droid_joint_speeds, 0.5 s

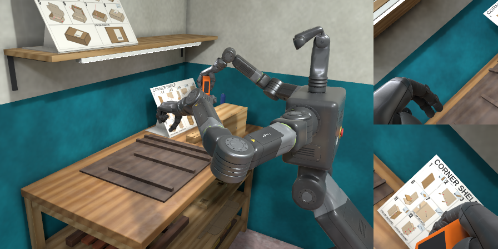R joints 84 43 -45 75 60 -85 10, 633 -324 283, 5 -1 -100, 99 16 5, 35, tips 1 21 123, 21 68 125, 5 75 126, -13 66 121, -28 68 109. L joints 86 77 -68 126 59 -52 44, 498 271 272, 41 -11 -91, -88 23 -42, 38, tips 15 -20 124, 24 -73 125, 6 -73 125, -10 -40 66, -21 -39 60. Torso joints 262. Base. Camera -141 1244 689, 46 -82 -34, -86 -50 3

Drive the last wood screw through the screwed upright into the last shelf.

[-0.23, 0.02, -0.07, 0.03, -0.05, 0.24, 0.07, 0.79, -0.006, -0.001, -0.001, 0.000, 0.000, 0.000, 0.000, 0.000, 0.000, 0.000, 0.000, 0.000, 0.000, 0.000, 0.000, 0.00, 0.00, 0.00, 0.00, 0.00, 0.00, 0.00, 0.60, 0.000, 0.000, 0.000, 0.000, 0.000, 0.000, 0.000, 0.000, 0.000, 0.000, 0.000, 0.000, 0.000, 0.000, 0.000, 0.001, 0.000, 0.000, 0.000]
